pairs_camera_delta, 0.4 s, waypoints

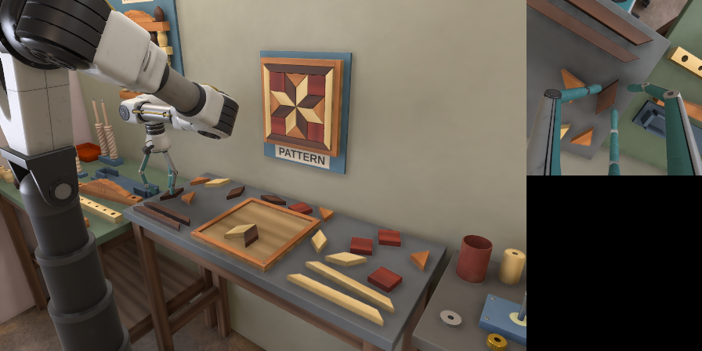R -338 47 1262, 4 92 40, -77 -22 59, 58, tips 0 -35 199, 31 18 199, -31 18 200. Base. Camera 563, -4 -92 -40

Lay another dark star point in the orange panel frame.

position x=+1 y=+15 z=+6 grip=+1 thumb thumb_x=+0 thumb_y=+0 thumb_z=+0 index index_x=+0 index_y=+0 index_z=+0 middle middle_x=+1 middle_y=+0 middle_z=+0 | base forward=+0 left=+0 turn_left=+0.0
